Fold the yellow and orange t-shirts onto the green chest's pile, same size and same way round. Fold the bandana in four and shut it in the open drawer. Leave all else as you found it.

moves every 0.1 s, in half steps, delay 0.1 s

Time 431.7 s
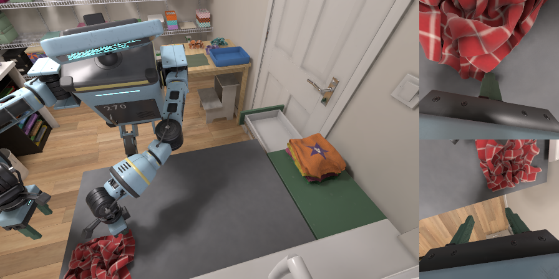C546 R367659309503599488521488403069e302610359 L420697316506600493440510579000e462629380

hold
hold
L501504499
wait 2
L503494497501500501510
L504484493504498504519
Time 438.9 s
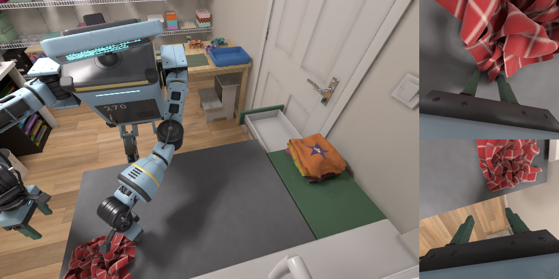C546 R367659309503599489521488403069e302610359 L429697312500600500416500554039e462630381

L500500500
hold
L500500500500500500490
hold
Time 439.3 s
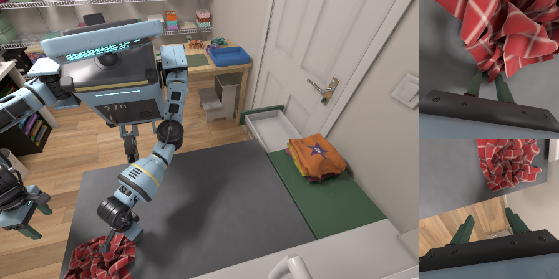C546 R367659309503599489521488403069e302610359 L429697312500600500416500554030e462630381

L500500500
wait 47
L500500500500500500490
hold
hold
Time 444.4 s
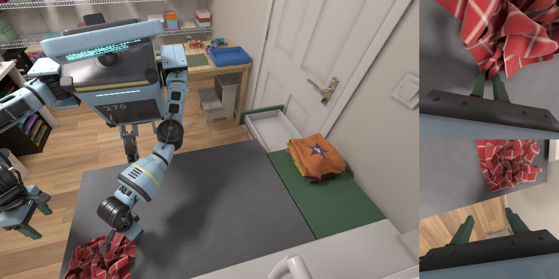C546 R367659309503599489521488403069e302610359 L429697312500600500416500554011e462630381

L500500500500500500497
hold
L500500500500500500505
hold
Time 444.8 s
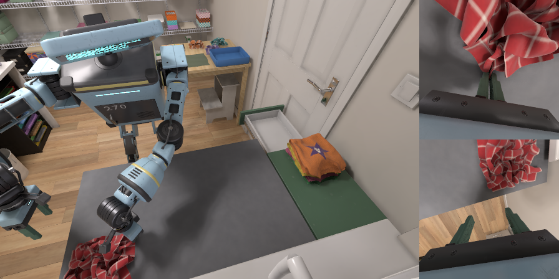C546 R367659309503599489521488403069e302610359 L429697312500600500416500554005e462630381

hold
L500500500500500500495
L500500500500500500495
hold
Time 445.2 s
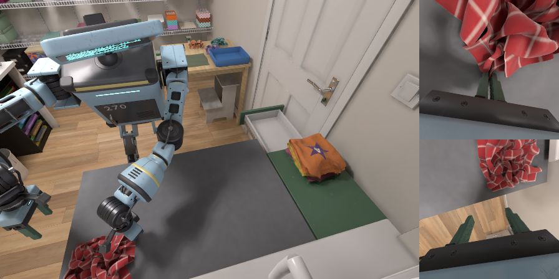C546 R367659309503599489521488403069e302610359 L429697312500600500416500554003e462630381

hold
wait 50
R503500500 L510482510500502500500
L518464521501506499500
R506500500 L528460528501508499500e569482504
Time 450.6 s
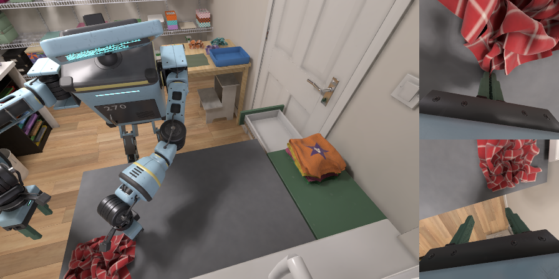C546 R367659309503599489521488403069e303610359 L430695313500600500416500555003e465630381

R507502501 L531466534500510500500
R510502504 L536474535500510500500
R513502504 L537480537501512501500
R514500506501502501500 L538480535501512501500
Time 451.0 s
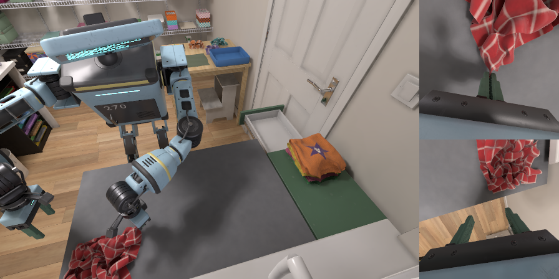C546 R369659309503599489521488403069e303610359 L437688321501600499420501561003e480627382

R516500507 L541484535501512499500
R518500507 L543488534501512499500
R518500507 L544490532501512501500
R518502507 L545492534501512501500
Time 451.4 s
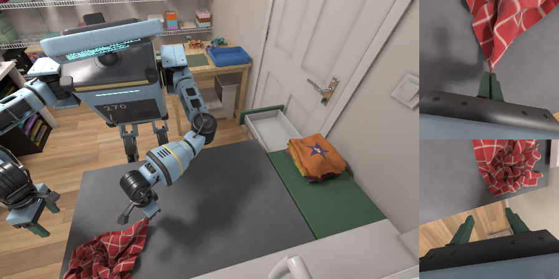C546 R373660311502599489520489403069e306610358 L446684328501600500426501568003e493627386

R518502507503500500500 L545496534500512500500e554490525
R520502506 L544498535501510499500e550492527
R518502504 L544500535501508499500e547498529
R518504504 L545500534500508500500
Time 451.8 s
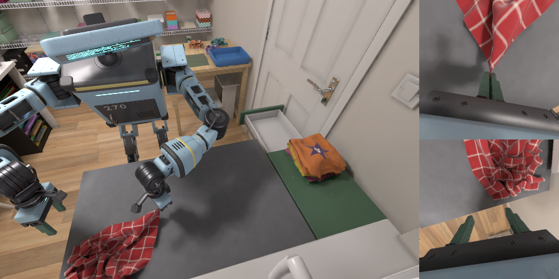C546 R377660312502600490520490402069e309611356 L455683335501600500432501573003e505626392

R520504506 L545500534500508500500
R521504504 L544502532501508501500
R520504503501500501500 L544502532501508501500
R521506504 L545502534501508499500
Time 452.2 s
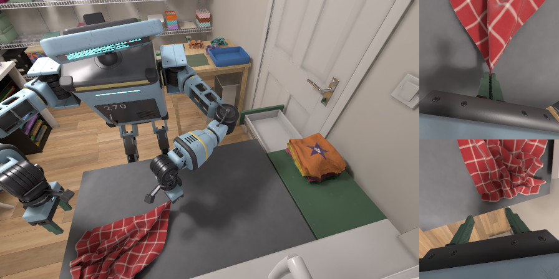C546 R381661313502600490520490402069e312611355 L465684343500600500436500577003e515626399

R521506504 L545502534501508499500
R521506504501500499500 L545502531500508500500
R520506503 L543502528500508500500
R513504501 L527502518
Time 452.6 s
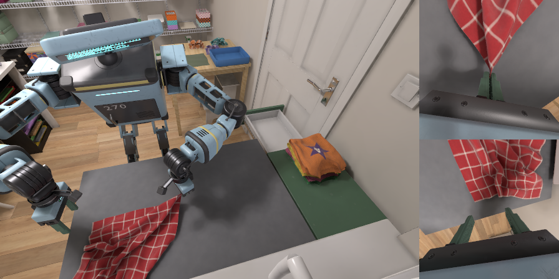C546 R386662314502600492520491402069e317612354 L476684350501600500442501581003e525626409

hold
hold
hold
hold
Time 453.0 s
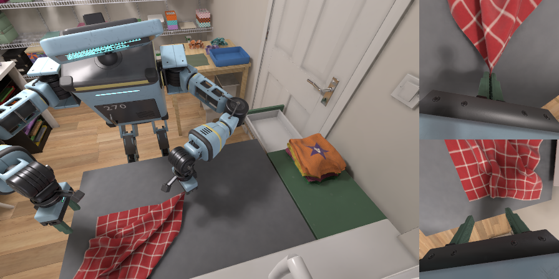C546 R387662314502600492520491402069e317612354 L477684351501600500442500582003e525626410

hold
hold
R503520517503498500491
R507542532504498501481
R507552535506500503500
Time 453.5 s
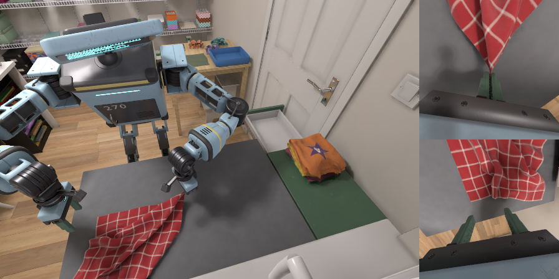C546 R387665316502600493521493402058e317613354 L477684351501600500442500582003e525625410

R509552531506500503490
R506556528506500500500
R506558525506500500495
R504558521504500501500
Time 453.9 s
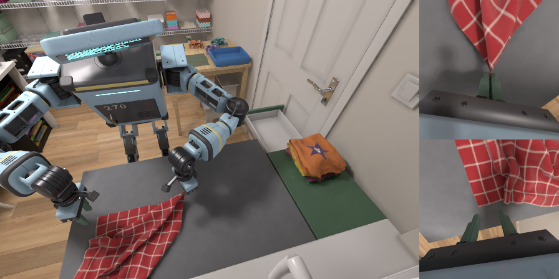C546 R388677323501600497521497402036e317618354 L477684351501600500442500582003e525626410

R506558517504498501496e507522501
R504560513
R501556510503500500500
R500536506
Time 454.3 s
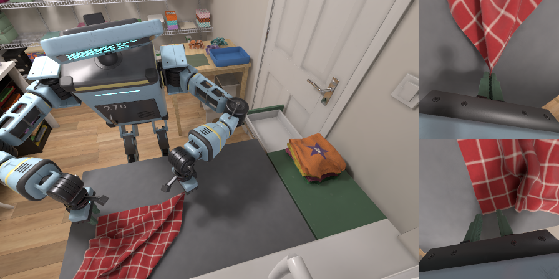C546 R389690327500600500521500402032e318624355 L477684351501600500442500582003e525626410

hold
hold
hold
R504516496
R508532491
